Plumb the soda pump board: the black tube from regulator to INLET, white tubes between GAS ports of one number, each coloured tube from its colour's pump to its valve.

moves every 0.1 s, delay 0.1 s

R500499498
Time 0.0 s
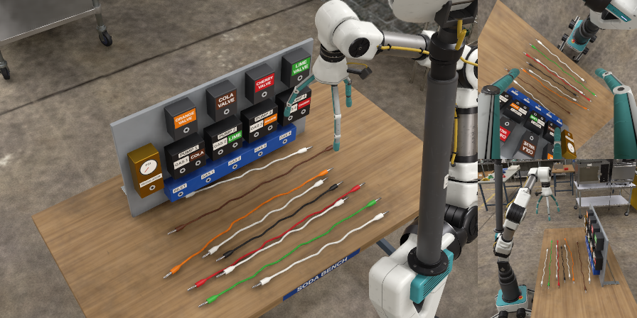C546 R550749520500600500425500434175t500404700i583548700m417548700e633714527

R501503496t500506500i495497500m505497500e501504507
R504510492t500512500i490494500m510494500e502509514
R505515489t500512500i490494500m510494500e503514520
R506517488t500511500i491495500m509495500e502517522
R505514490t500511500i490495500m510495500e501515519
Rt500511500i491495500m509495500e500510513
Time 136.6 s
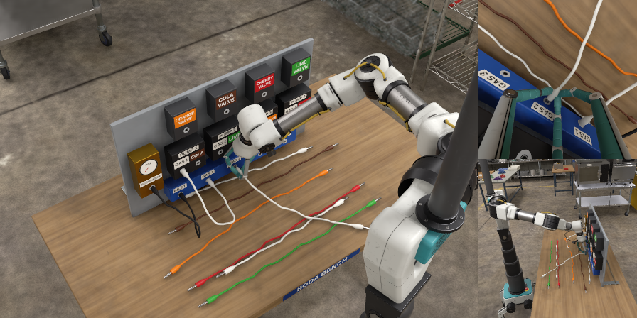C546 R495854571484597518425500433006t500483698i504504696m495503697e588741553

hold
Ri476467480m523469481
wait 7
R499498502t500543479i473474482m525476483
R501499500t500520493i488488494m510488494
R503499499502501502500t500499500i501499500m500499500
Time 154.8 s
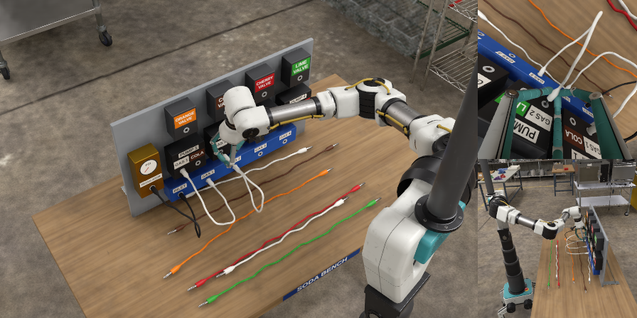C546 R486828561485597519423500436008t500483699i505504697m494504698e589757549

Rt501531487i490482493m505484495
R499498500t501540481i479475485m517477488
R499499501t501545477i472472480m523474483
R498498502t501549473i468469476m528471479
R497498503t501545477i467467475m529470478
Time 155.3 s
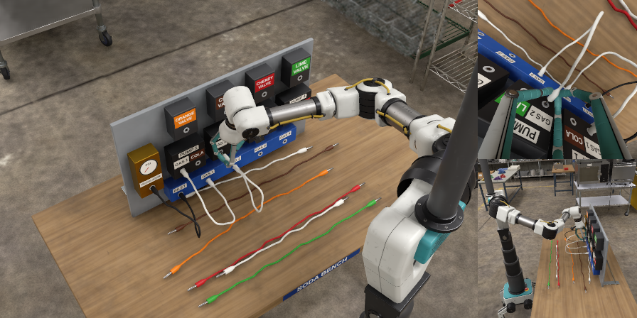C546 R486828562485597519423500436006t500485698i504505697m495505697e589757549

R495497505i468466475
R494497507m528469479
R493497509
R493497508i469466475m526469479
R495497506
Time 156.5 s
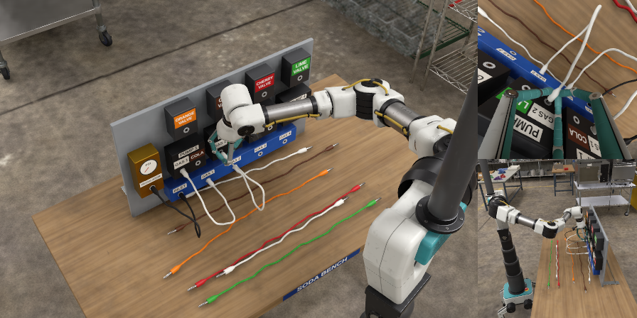C546 R484829564485597518423500436006t500484698i505504697m496504697e587757548

R501499499t500499500i500499500m499500500
R502500497504500503500t500498500i501499500
R503500496507501506500t500499500i501500500m498499500
R505501494513502510500
R507501492517502514500
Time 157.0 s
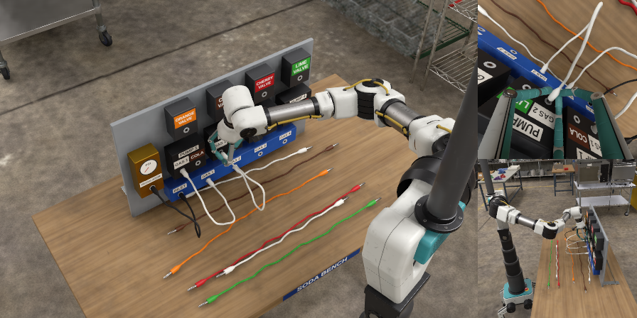C546 R484829564483596521423501436011t500482698i507506698m495507697e589758549

R508502490522503518500i499498499
R509503489525503521500m500497499
R509503488527503523500t500502500
R510503488528503523500t500503499i499498499m502496498e528531490
R510504487528503523500t500503500m503495498e523532487
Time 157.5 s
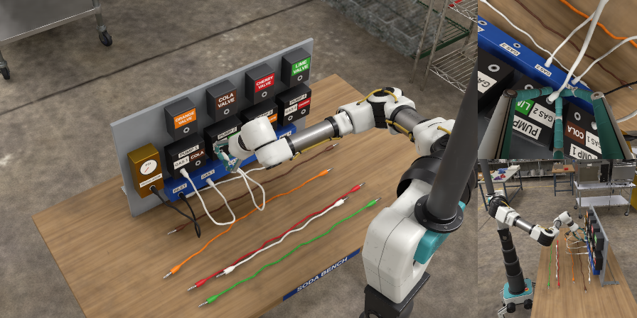C546 R486829563465580548420501440013t500483698i507506697m492508698e600766548

R510504488529503523500m503494498
R509505488528502522500
R508506489526502520500m504493498
R507506491523502517500m504494498
R505505492519502514500i499497500m505495498
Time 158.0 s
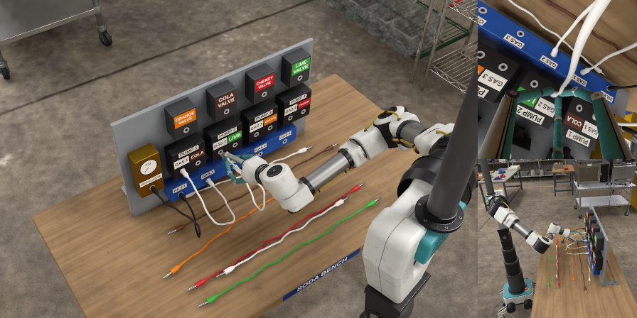C546 R488828561449544574418500443009t500485698i507506697m492505697e606779542

Ri499497499m504498498
hold
R501500498503500502500m503500499
hold
R501500498i498497499m502501500
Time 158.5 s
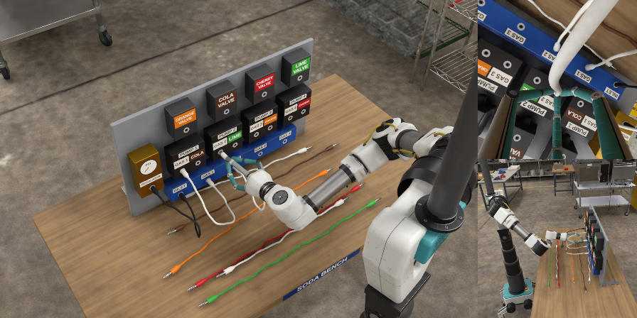C546 R488828560446524581417500444007t500485698i507505697m495502696e606785537

hold
Rt500499501i502499502m497502503
R501499499t500502501i501499502m498501503
R500499500i500498502m499500503
R499498501t500504501i497498501m502498501
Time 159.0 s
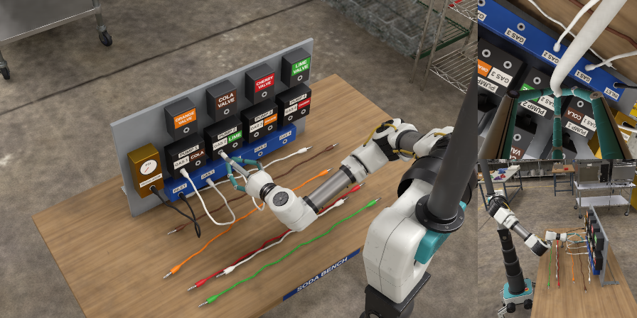C546 R489829560446524581417500444009t500485699i509505699m493504699e606785537

Rt500504500i496498500m499500500
R498498501t500505500i495497500
R498499502t500505500i494497499m499501500
Rt500501500i498499499
Rt500507497i490494495m509495497
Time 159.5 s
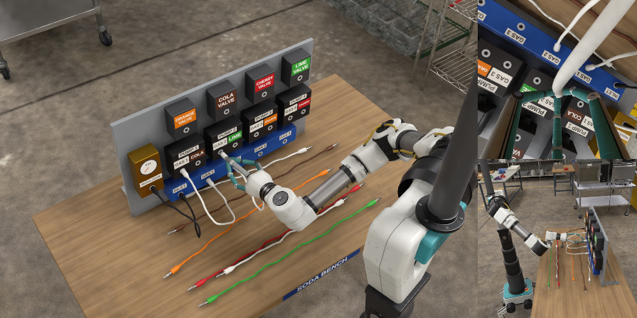C546 R489829560446524581417500444005t500491700i507504701m492504699e605785537

Rt500513495i482489492m517490493
Rt500518493i476486489m522487490
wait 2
R499498502t500523490i469482484m528483485
R498498503t500525489i467481482m530482484
R496498506e498495504
R493498509
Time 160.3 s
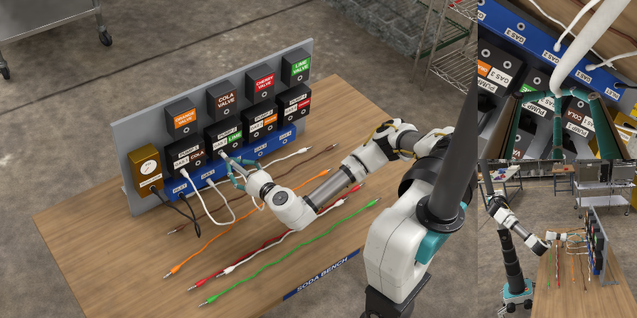C546 R488829560446524581417500444003t500492699i507504700m494504699e605785537

R491499513
R489499516t500522491i471483485m524484487
R488499520i470482485m525483487
R489499517t500524490i468481484m526482486
R491499515t500522491i471483485m524484487
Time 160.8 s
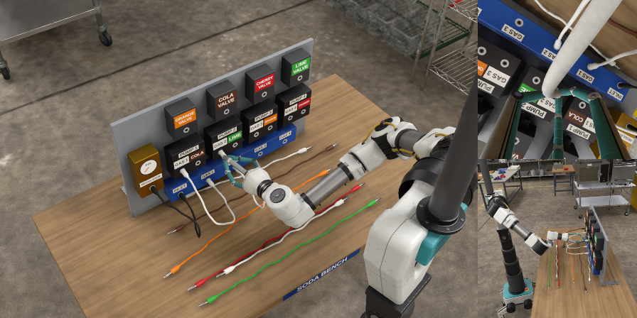C546 R486828563446524580417500444002t500492699i507504699m496505698e604784538

Rt500523491i470482485m525483487
R494499511t500524490i468482484m526482486
R497499507t500525490i467481483m527482486
R499500504
R500500502
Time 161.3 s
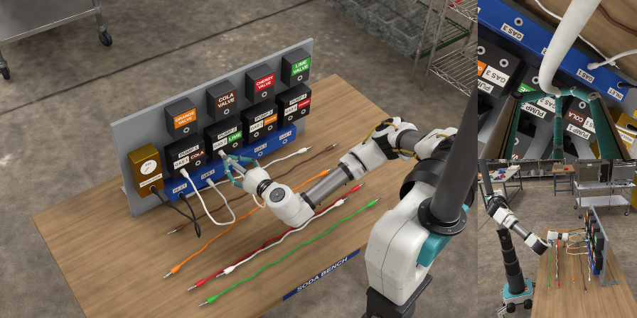C546 R486828563445524580417500444002t500492699i507504699m496505698e604784538

hold
Rt500525489m527481484
hold
Rm527481485
hold
hold
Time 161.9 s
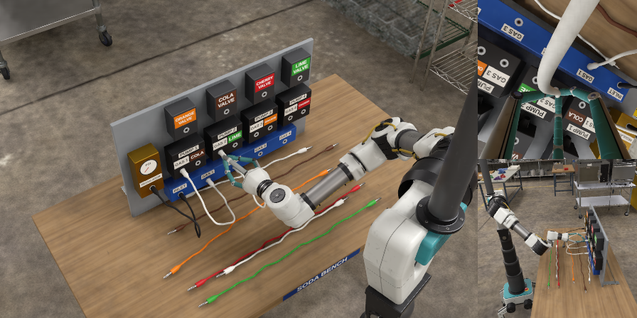C546 R486828563446524580417500444002t500491699i507504699m496505698e604784538

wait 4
Rm527482485
hold
Rt500524490i468481484m526482486
hold
Rt500521491i472484486m522484488
Rt500506496i489494494m506494495
Rt500489500i509505499m488504500
Rt500483501i516509501m481508502
R503497498t500481502i518511502m479509503
R508494488t500492501i510506501m490505502
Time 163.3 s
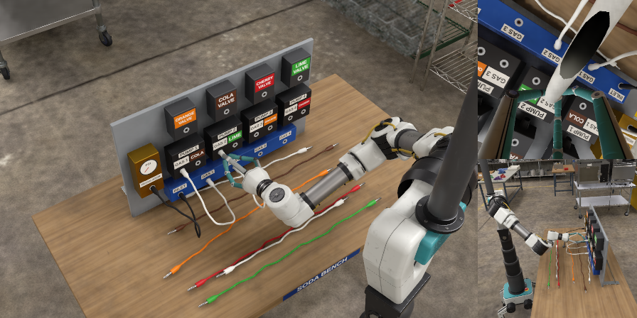C546 R486829564446524581417500444021t500481699i514508699m486508698e604784538

R516490475t500499500i502501500m498501500e508500501
R523487464499499499500e512500501
R528484454496494497500e521495506
R530483447491486492500m501500500e534486513
R527485445487479488500e540475519
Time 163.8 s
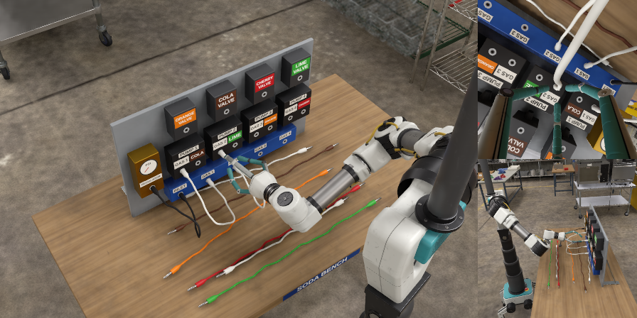C546 R492826554445526579418500443041t500473699i523513700m477513699e608784538

R519491447485474484500
R510499451484471481500
R503505456485470479500
R498508460486469478500
R495510462488469477500
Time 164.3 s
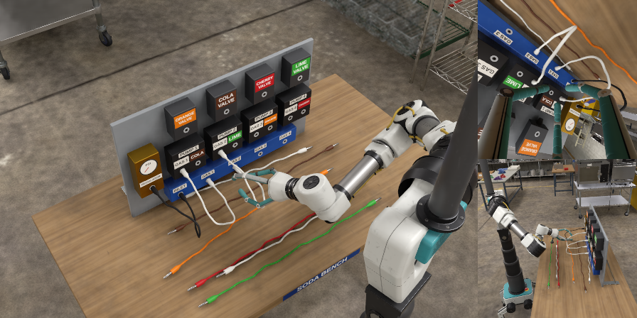C546 R497825533431552551441501419040t500473699i523513700m477513699e620773545

R493511465489469476500e488457519
R491512466491469475500e476456518
R490513467494470475500e464455516
R489513466496470474500e452456511
R489514465498470474500e441458505
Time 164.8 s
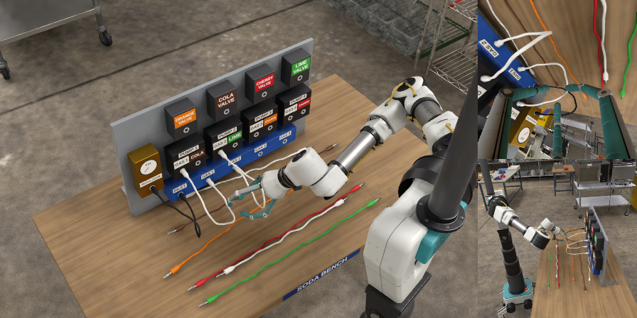C546 R495832517439578514479501402040t500473699i523513700m477513699e615758552

R488515464500470473500e432459499
R488518462502470473500e424462491
R487520461505470474500
R487524460507470474500
R488529459509471475500
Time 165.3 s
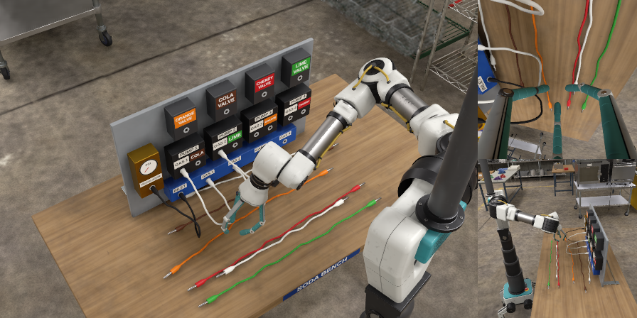C546 R491840502468595494520501402040t500473699i523513700m477513699e588743552

R489533461509473478500
R491538465508478483500
R494537474506484488500
R497532483504490493500
R499523491
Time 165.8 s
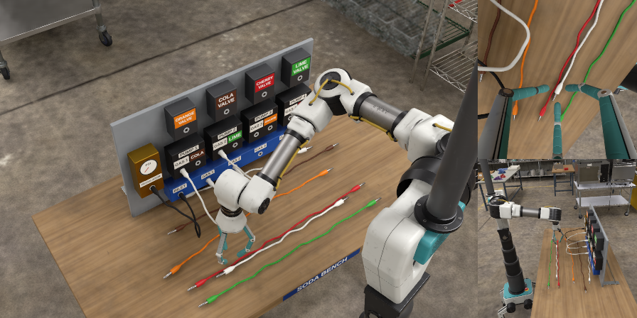C546 R488854489497600498552500415040t500473699i523513700m477513699e559743538

R500513496
hold
hold
hold
hold
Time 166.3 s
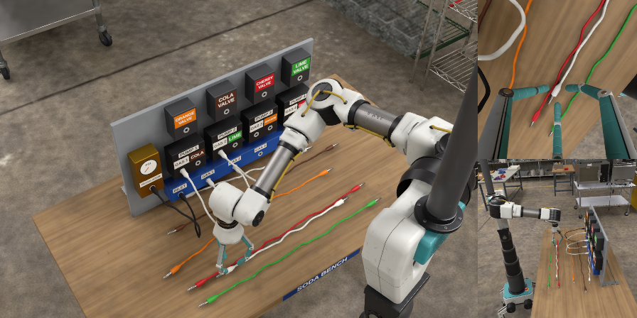C546 R488860487500600500556500417040t500473699i523513700m477513699e556746534

R500501497t500505500i495497500m504497500
R500503495
R500508495t500504500i495497500m504497500
R500512496t500501500m502499500
R500514498t500507498i491495497m509495497
R501514498t500502500i499500500m502499500
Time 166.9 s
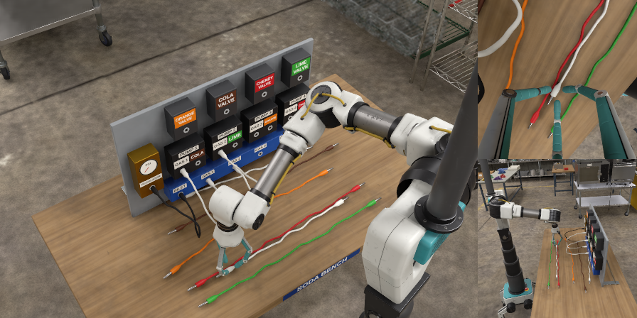C546 R488863486500600500556500417028t500479699i517509699m482510699e555748534

R502509496t500505499i493496498m506497498
R504505492t500499501i504502501m497502501
R506502490t500499501i503502501
R507501489m497502502e499500499
R506503492
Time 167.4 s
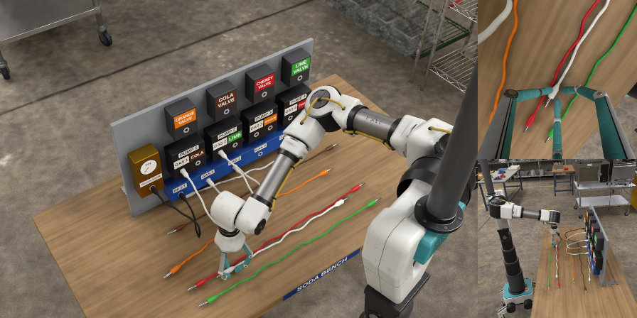C546 R489866484500600500556500417023t500481699i515509699m484509699e555751532

R503505495
R501506497
R500505499
hold
hold
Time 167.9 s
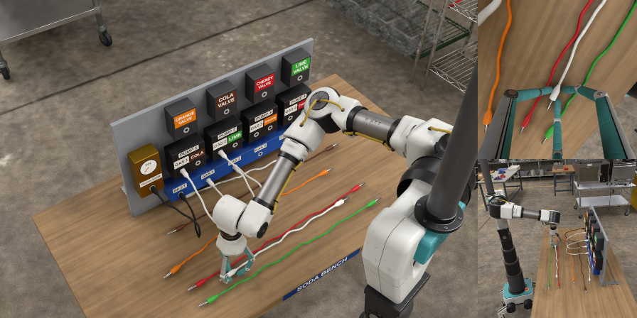C546 R490868483500600500556500417024t500481700i516509699m484509700e554751532

hold
Rt500505500i496497500m504497500
hold
Rt500500499i496497500m501499500
Rt500502499i499500499m501499499
Rt500511496i489494495m513492495
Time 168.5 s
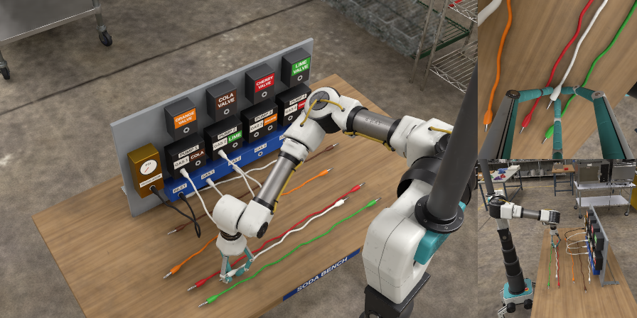C546 R490868483500600500556500417020t500483700i513507700m485509700e555751532

Rt500521493i479488490m524486490
Rt500526490i472481486m529482486
Rt500527490i478480488m518483490
R500498499t500527489i482480489m514483491
R500495499t500525491i483480490m514483492
